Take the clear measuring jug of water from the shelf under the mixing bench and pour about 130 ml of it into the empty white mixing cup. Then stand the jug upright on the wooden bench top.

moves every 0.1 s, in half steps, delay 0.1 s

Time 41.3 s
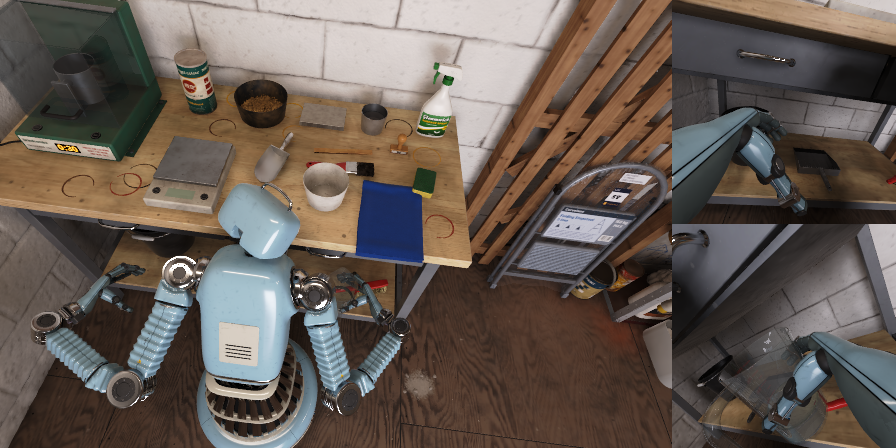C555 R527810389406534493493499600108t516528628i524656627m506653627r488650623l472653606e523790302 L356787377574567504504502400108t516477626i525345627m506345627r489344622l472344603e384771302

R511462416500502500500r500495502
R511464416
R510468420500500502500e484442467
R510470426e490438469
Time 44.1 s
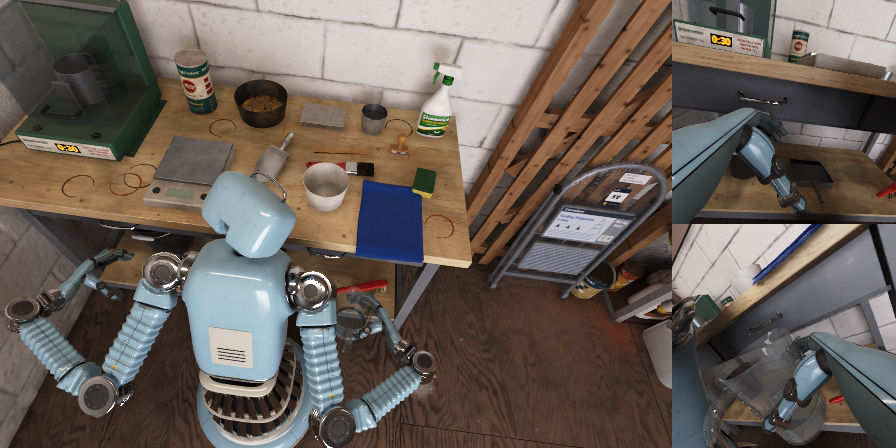C555 R531768354406534496495499600108t515528627i525654627m506652628r489649623l472653606e515749280 L356760377575566505504503400108t516477626i525345627m506345627r489344622l472344603e379751295

R500460498e507472490 L500460498e492470492
R500466498e504474492 L500466500e492472492
R500466500e504476492 L500466502e492472494
R500462500e506472492 L498464500e492470494
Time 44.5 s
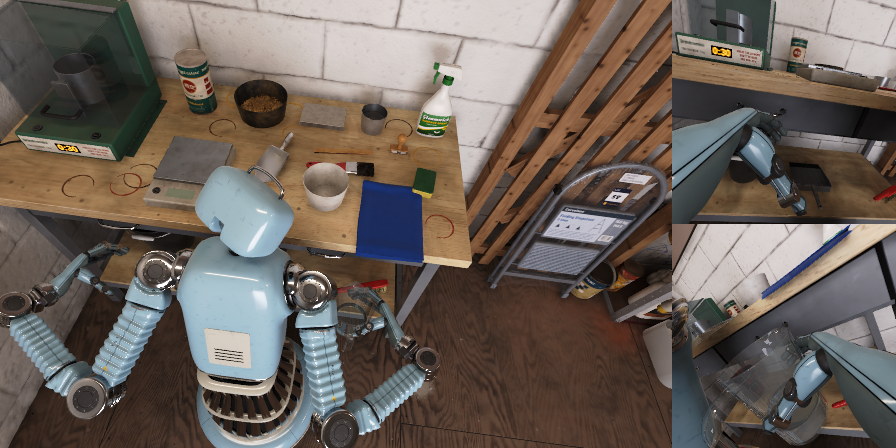C555 R531760354406534496495499600108t515528627i525654627m506652628r488649624l472653606e516743278 L356752376575566505504503400108t516477626i525345627m506345627r489344622l472344603e377744293

R500456500e507468490 L498460498e492466492
R500454500e507468490 L500456500e490464491
R500456500e506470492 L500458500e490466491
R500462500e506472492 L500464500e494470494
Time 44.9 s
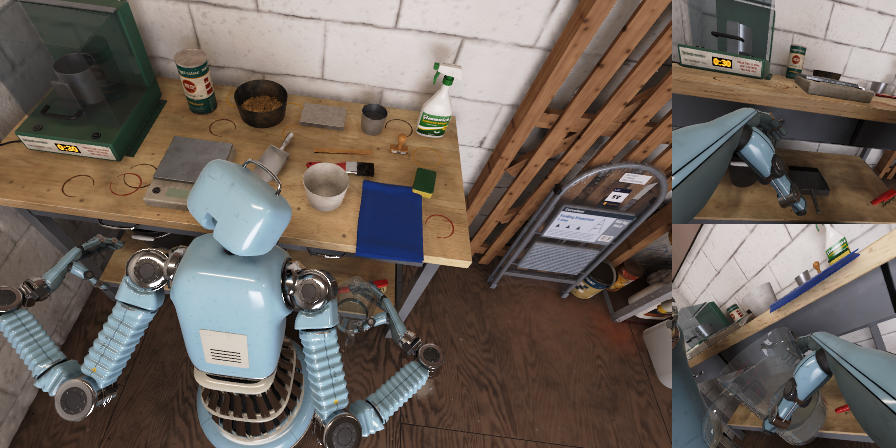C555 R531751354406533496495499600108t515528627i525654627m506652628r488649624l472653606e517736276 L356743376575566505504503400108t516477626i525345627m506345627r489344622l472344603e375737291

R500464500e506472494 L500464500e494470494
R500458500e506470492 L500458500e492466494
R500456500e506468492 L500458500e492466494
R500460500e506468494 L500462500e492468494
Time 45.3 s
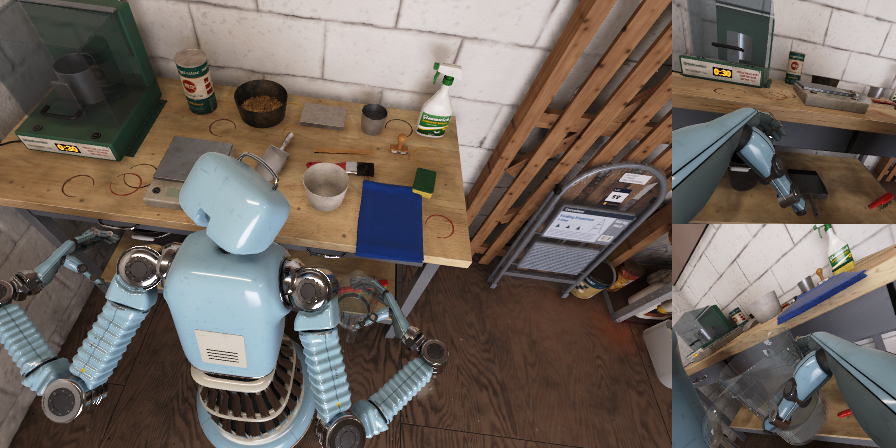C555 R531742354406533496495499600108t515528627i525654627m506652628r488649624l472653606e518729274 L356734377575566505504503400108t516477626i525345627m506345627r489344622l472344603e373729289

R500462500e506470494 L500464500e492468494
R500464500e504474496 L500466500e494470496
R500460500e504470496 L500462500e494468496
R500456500e506466494 L500458500e492464494
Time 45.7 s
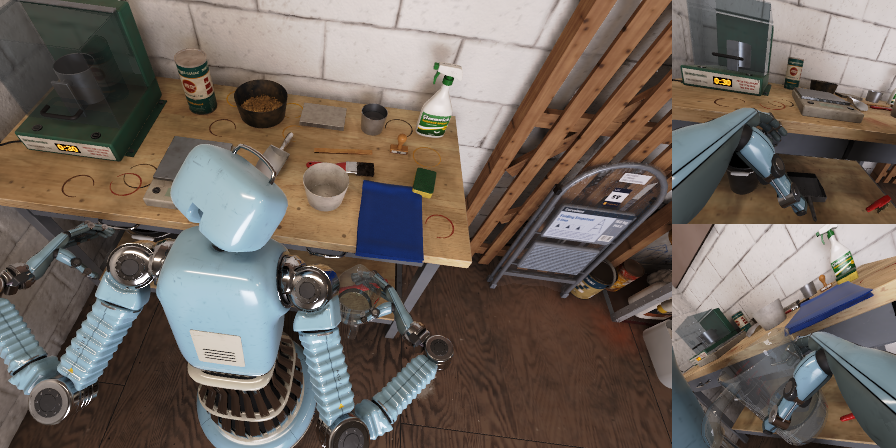C555 R531734354406534496495499600108t515528627i525654627m506652628r488649624l472653606e519723273 L356726377575566505504503400108t516477626i525345627m506345627r489344622l472344603e372722288

R500458500e506468494 L500460500e492464494
R500460500e506468494 L500460500e492466496
R500462500e506468496 L500462500e492468496
R500464500e504470496 L500466500e494470498
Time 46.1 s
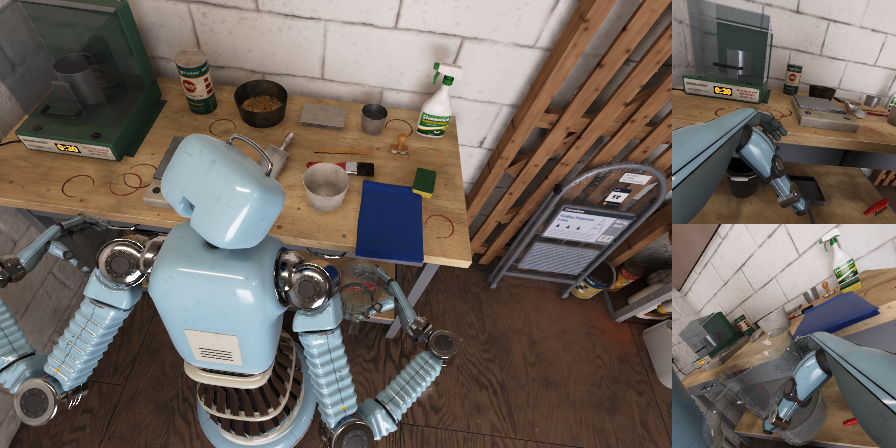C555 R531725354406533496495499600108t515528627i525654627m506652628r488649624l472653606e520716271 L356717377575566505504503400108t516477626i525345627m506345627r489344622l472344603e370714287

R500462500e504470496 L500464500e494468498
R500460500e504468496 L500462500e494466496
R500458500t502513502i500491503m499492501r500497501e506468496 L500462500e492464496
R500464500e504470498 L500466500e494468498
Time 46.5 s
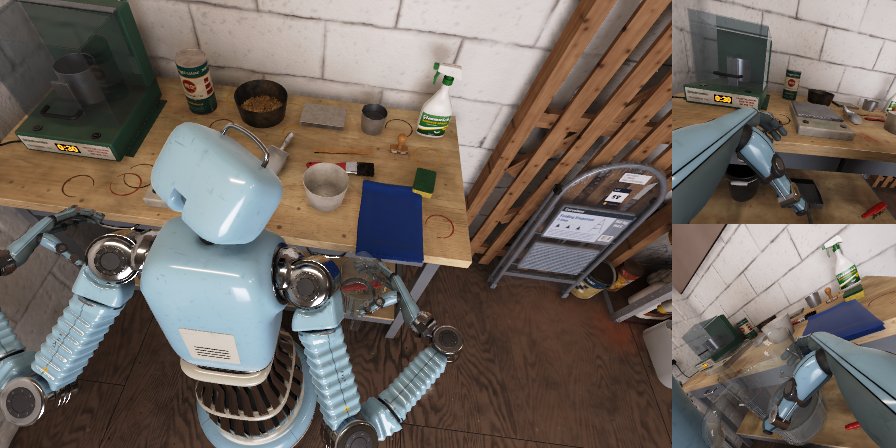C555 R531717354406534496495499600108t515528627i525654627m506652628r488649624l472653606e521709270 L356709377575566505504503400108t516477626i525345627m506345627r489344622l472344603e368707286

R500462500e504468498 L498464500e494466498
R500460500e504466498 L498460500e494464498
R500460500498500500500e506464498 L500460500498500502500e494462498
R500458500e504464498 L500460500e494462498
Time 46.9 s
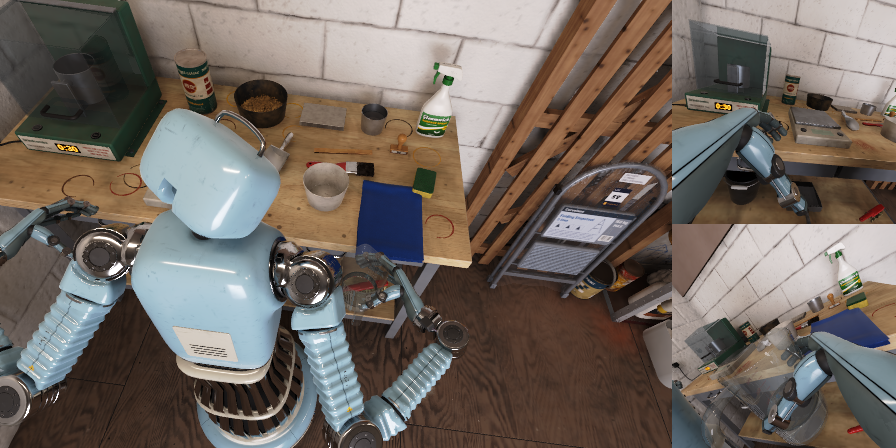C555 R531708354406534496495499600108t516528627i524654627m506652628r488649624l472653606e522702270 L356700377575566505504503400108t516477626i525345627m506345627r489344622l472344603e367699285

R500460500e504464498 L500464500e496462496
R500468500e502468498 L500470500e498466496
R500476500e502474500 L500474500e500474498
R500480500e502482500 L500480500e498482500
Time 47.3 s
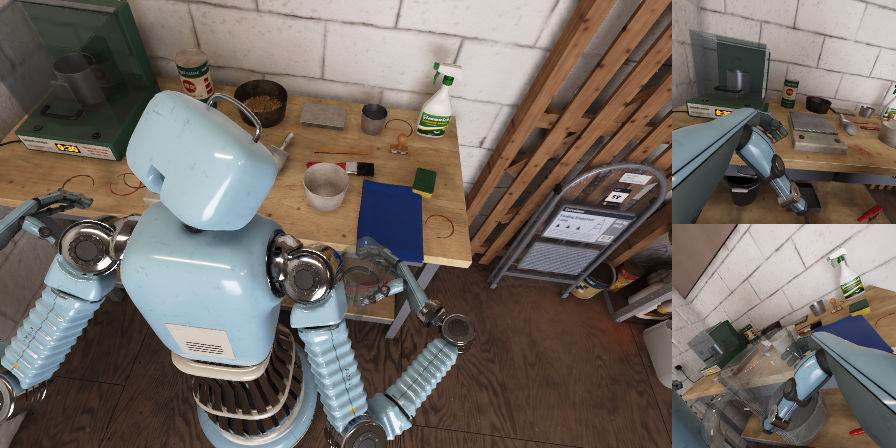C555 R531700354406533496495500600108t516528627i524654627m506652628r488649624l472653606e523694269 L356693377574567504504502400108t516477626i525345627m506345627r489344622l472344603e366691285

R500486500e502490500 L500488502e498488498
R500492500
hold
hold
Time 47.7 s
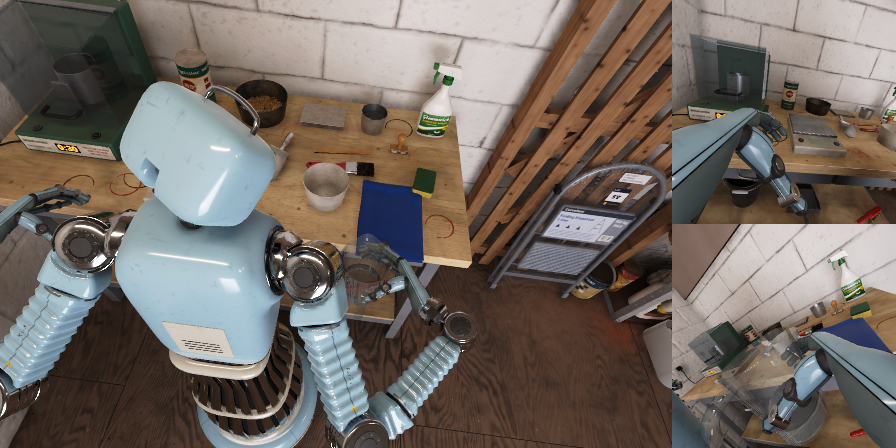C555 R531698354406534496495500600108t516528627i524654627m506652628r488649624l472653606e523692269 L356690377574567504504502400108t516477626i525345627m506345627r489344622l472344603e366688284

hold
R495494510500498500500
R489490521500496500500
R480486541500492502500
